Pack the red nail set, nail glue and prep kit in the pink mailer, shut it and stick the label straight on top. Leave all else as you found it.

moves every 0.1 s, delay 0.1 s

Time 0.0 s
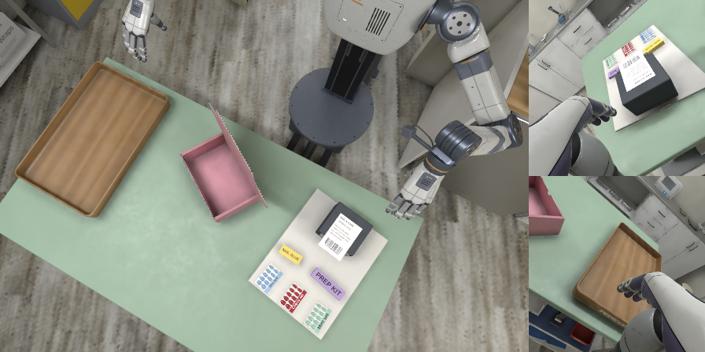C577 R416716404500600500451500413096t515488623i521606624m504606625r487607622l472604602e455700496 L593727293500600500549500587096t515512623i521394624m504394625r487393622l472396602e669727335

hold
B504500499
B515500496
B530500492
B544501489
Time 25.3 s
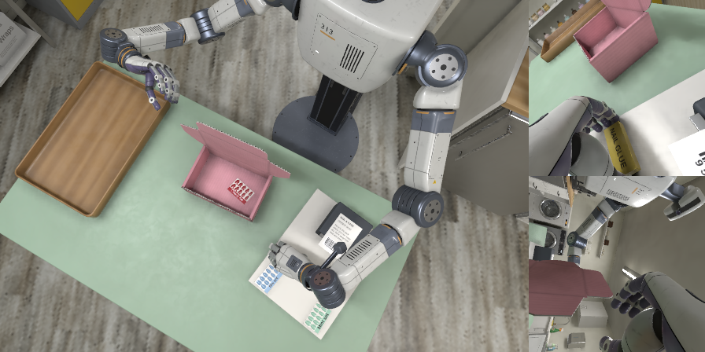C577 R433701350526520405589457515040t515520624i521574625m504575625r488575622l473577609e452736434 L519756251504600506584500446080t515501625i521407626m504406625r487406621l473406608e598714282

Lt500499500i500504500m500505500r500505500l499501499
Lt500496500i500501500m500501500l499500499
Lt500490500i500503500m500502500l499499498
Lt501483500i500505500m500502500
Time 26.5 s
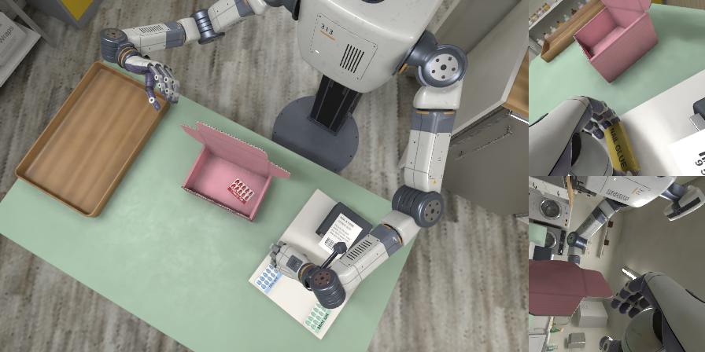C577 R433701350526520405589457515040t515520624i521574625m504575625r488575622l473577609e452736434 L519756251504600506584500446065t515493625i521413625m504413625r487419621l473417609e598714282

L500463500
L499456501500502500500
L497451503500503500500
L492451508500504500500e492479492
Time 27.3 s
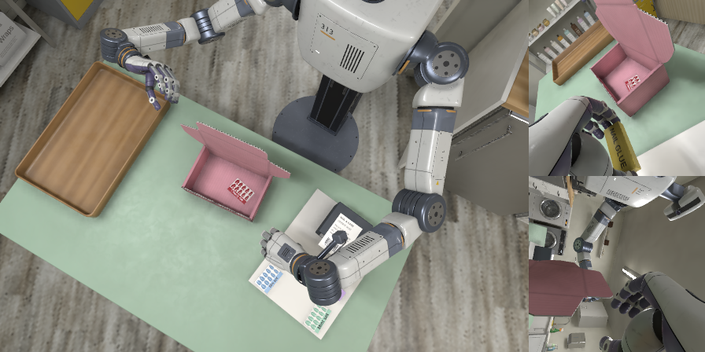C577 R433701350526520405589457515040t515520624i521574625m504575625r488575622l473577609e452737434 L512728258504600505580500441065t515493625i521413625m504413625r487419621l473417609e594703277

L462499539501503500500
L462500540501503500500
L465503540500503500500
L466506541500503501500
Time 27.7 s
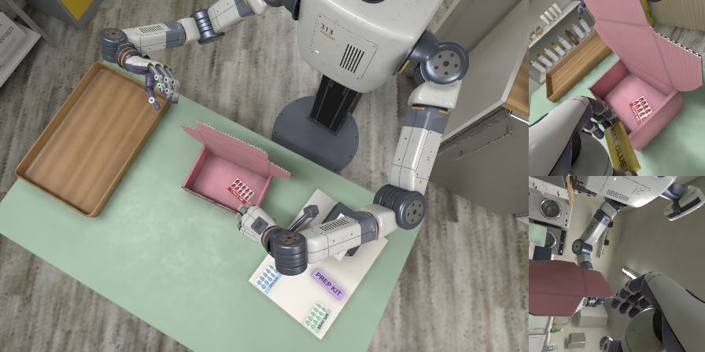C577 R433701350526520405589457515040t515520624i521574625m504575625r488575622l473577609e452736434 L497726274505600506577500437065t515493625i521413625m504413625r487419621l473417609e583705280

L468512542500503501500
L471514542500503500500
L475514537500503500500
L480511529
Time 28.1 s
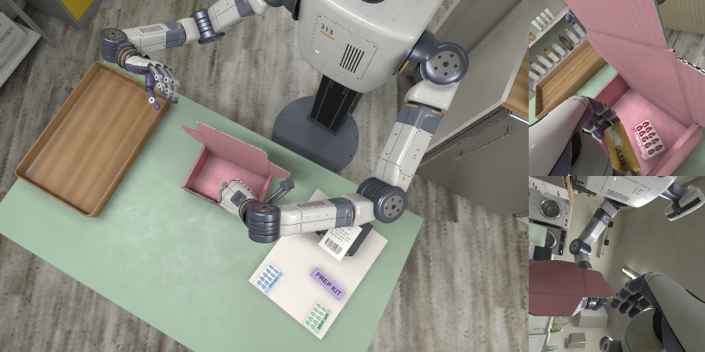C577 R433701350526520405589457515040t515520624i521574625m504575625r488575622l473577609e452736434 L483731292505600505574500433065t515493625i521413625m504413625r487419621l473417609e573708285

L489506517500501501500t500485499
hold
L500500500
hold
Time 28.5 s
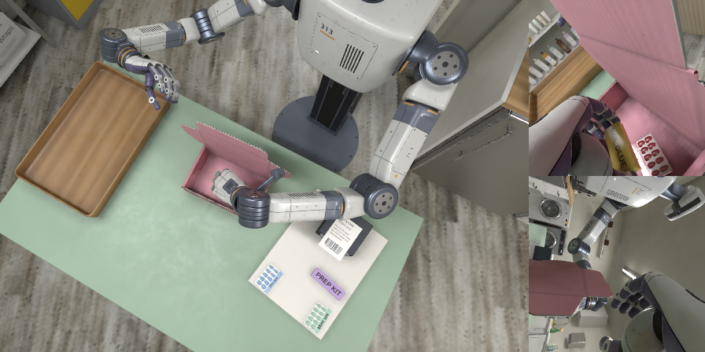C577 R433701350526520405589457515040t515520624i521574625m504575625r488575622l473577609e452736434 L479733299504600505573500432065t515493625i521413625m504413625r487419621l473417609e568710287

hold
L502512504
L504524507e508511502
L504535506
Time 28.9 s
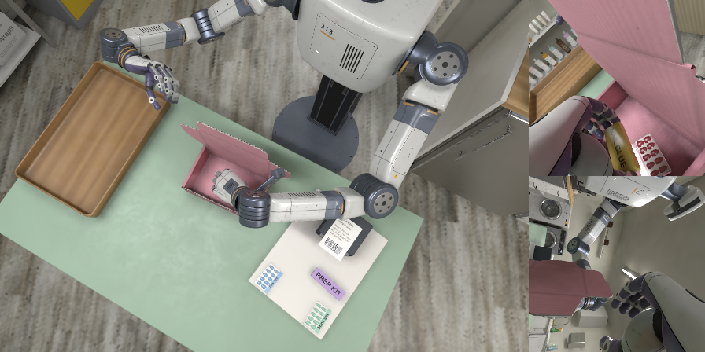C577 R433701350526520405589457515040t515520624i521574625m504575625r488575622l473577609e452736434 L479736299504600505573500432065t515493625i521413625m504413625r487419621l473417609e569711288

L502537503
L501533501
L500525500
L500517500500501500500
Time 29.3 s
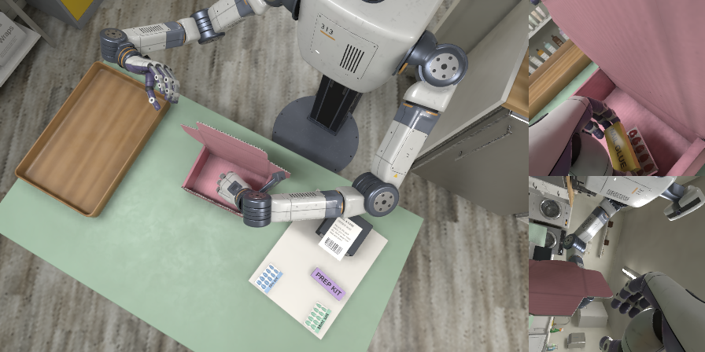C577 R433701350526520405589457515040t515520624i521574625m504575625r488575622l473577609e452736434 L480749300504600505573500432065t515493625i521413625m504413625r487419621l473417609e572717290

L500514500t500489499i500507500m500504500
L500508500t500496500i500502500m500502500
Lt500501500i500499500m500499500r500499500l500499500
Lt500503500i500497500m500497500r500496500l500496500
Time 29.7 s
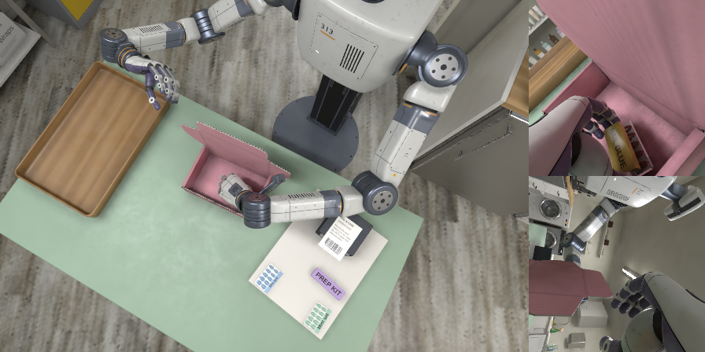C577 R433701350526520405589457515040t515520624i521574625m504575625r488575622l473577609e452736434 L480754301504600505573500431066t515493624i521412625m504412625r487419621l473417609e572719291

Lt500505500i500495500m500495500r500494500l501497500
Lt500507500i500493500m500493500r500487500l500489498
Li500496500m500496500
Lt500503500
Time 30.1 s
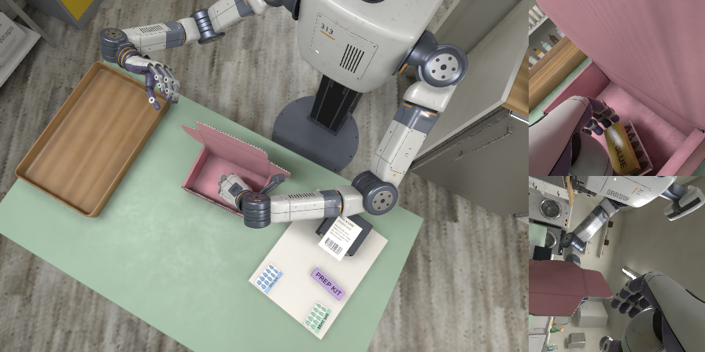C577 R433701350526520405589457515040t515520624i521574625m504575625r488575622l473577609e452736434 L480754301504600505573500431079t515500624i521406625m504406625r487409622l473408608e572719291

hold
Lt500499500
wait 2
L500484500
L500468500
L501456497
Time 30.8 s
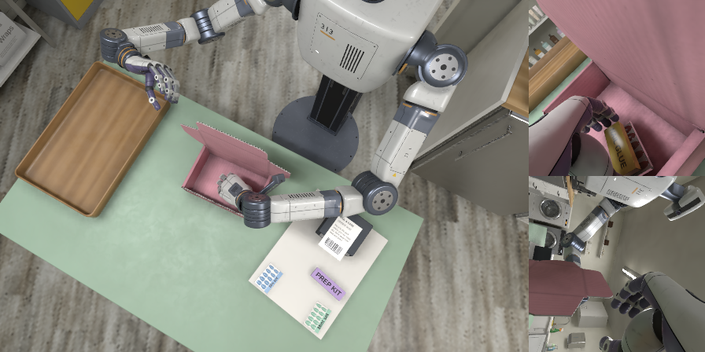C577 R433701350526520405589457515040t515520624i521574625m504575625r488575622l473577609e452736434 L480753301505600505573500431080t515501624i521406625m504406625r487405621l473405607e572719291

L504456493500498499500t500499500i500501500r500501500l500501500
L511460479500490499500t500494500i500503500m500502500
L519467466500481500500t500497500m500503500r500503500l499501501
L526473456500476500500t500495500i500503500m500502500
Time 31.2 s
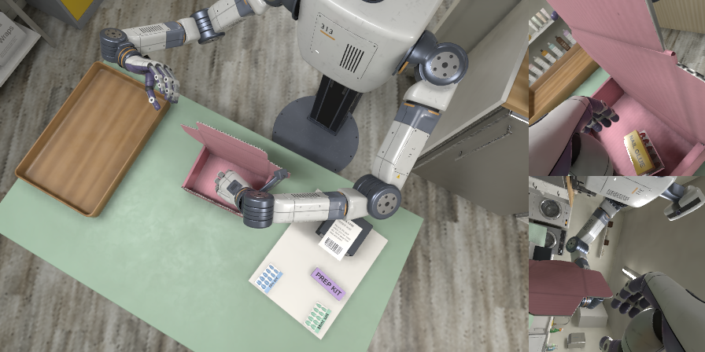C577 R433701350526520405589457515040t515520624i521574625m504575625r488575622l473577609e452736434 L482735297505600505576500435078t515499624i521407625m504406625r487406621l473406607e572712287

L529477454501475500500t500499500m500503500r500503500l500502501e537490484
L532485455501475500500t500495500i500503500m500501500
L536491457500475500500t501500500i500501500r500503500l500503501
L540498459500476500500t500495500i500503500m500501500l500502501
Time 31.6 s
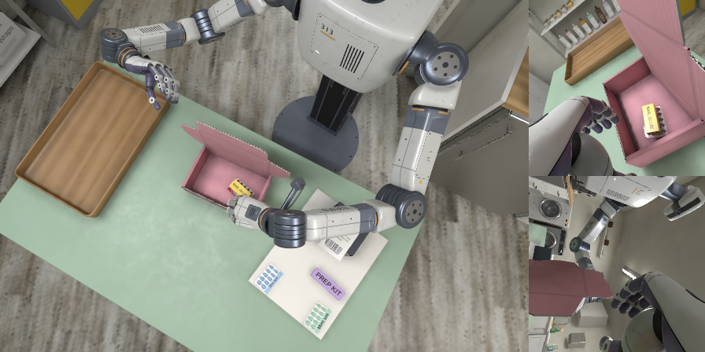C577 R433701350526520405589457515040t515520624i521574625m504575625r488575622l473577609e452737434 L493726279502600507594500465071t515495624i521410625m504409625r487409621l473407608e587708280

L543501459500475500500t500501500i500501500m500501500r500503500l500502501
L544504460500475500500t500495500i500503500
L543503461500476499500t499500500m500505500r500502500l500503501
L542503461500476499500t500496500i500503500m500501500
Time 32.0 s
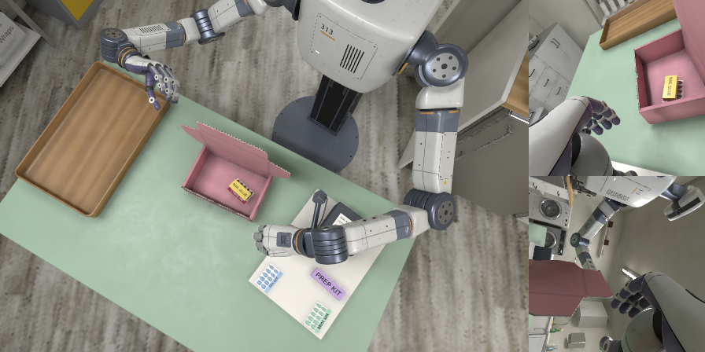C577 R433701350526520405589457515040t515520624i521574625m504575625r488575622l473577609e452737434 L509726263499600507600501499067t515493624i521412625m504410625r487412621l473410609e605709279

L542503461500476500500t500499500m500504500r500503500l500503500
L542503461500476500500t500497500i500502500m500501500
L543503460499476500500t500492500i500505500m500502500r500503500l500502500
L543503461500476499500t500499500i500501500
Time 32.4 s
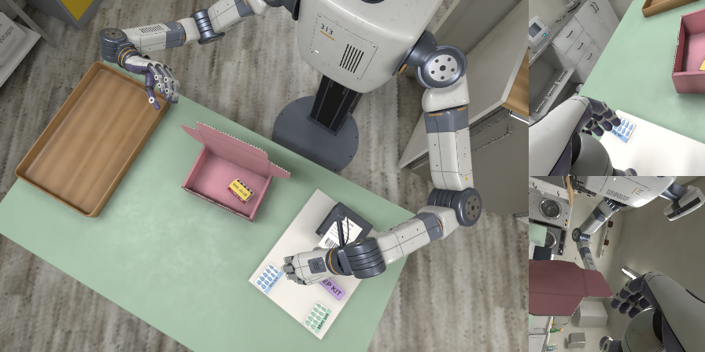C577 R433701350526520405589457515040t515520624i521574625m504575625r488575622l473577609e452737434 L527727247497600507595500532061t515490624i521415625m504413625r487415621l473414609e621708281

L541505463500476499500t500495500i500504500m500503500r500503500l500502500
L533519470500475500500t500501500i500501500m500501500
L523533479499475500500t500495500i500504500m500501500
L512539490500482500500t500503500i500499500m500503500
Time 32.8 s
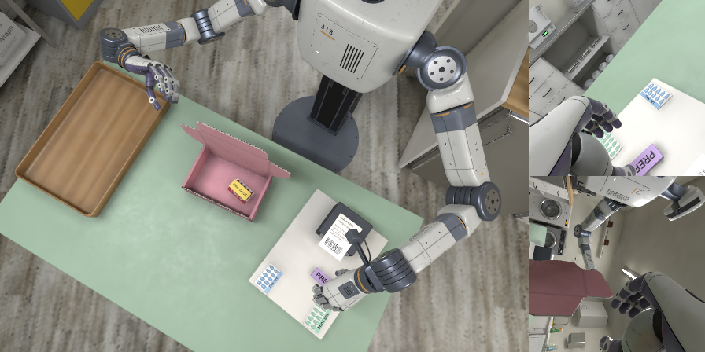C577 R433701350526520405589457515040t515520624i521574625m504575625r488575622l473577609e452737434 L542730232495600506578500562053t515485625i521419625m504415625r487417621l473416609e631707284

L503533497500491500500i500499500
L500521500
hold
hold
